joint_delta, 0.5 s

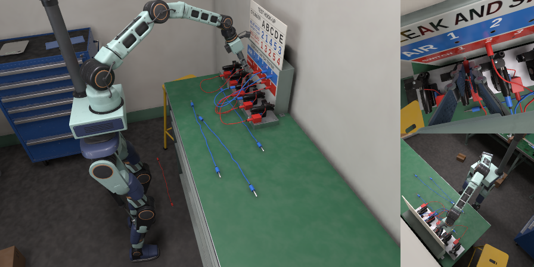R joints -29 57 -17 59 7 41 19, 756 234 1002, 43 0 -90, 0 -100 0, 12. Torso joints 428. Base. Camera 218 -1159 1772, 14 76 -64, 97 -23 -6

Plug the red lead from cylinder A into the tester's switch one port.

R515528504442503525497488
